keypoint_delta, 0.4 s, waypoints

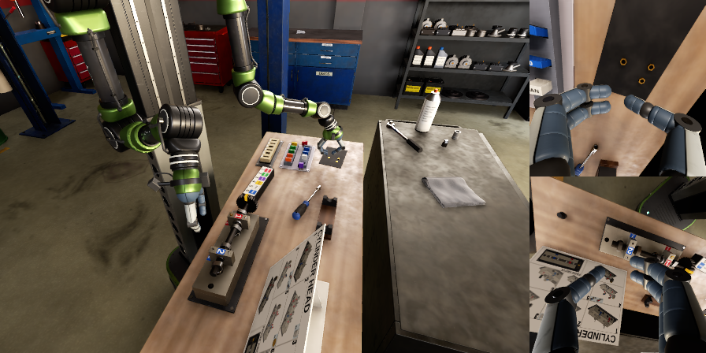R -178 489 461, 0 100 0, -13 0 99, 35, tips 0 -27 146, 12 25 147, -12 25 147. L 298 746 1114, -1 100 -1, 99 1 -15, 16, tips 0 17 129, 12 -16 131, -12 -16 130. Base. Camera 1599, -2 62 79, 100 2 0

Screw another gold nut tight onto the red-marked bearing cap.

R499500500501500495500500504t500500500i500500500m500500500 L511514529498500508506500496t500499500i500500499m500500500 B500500500
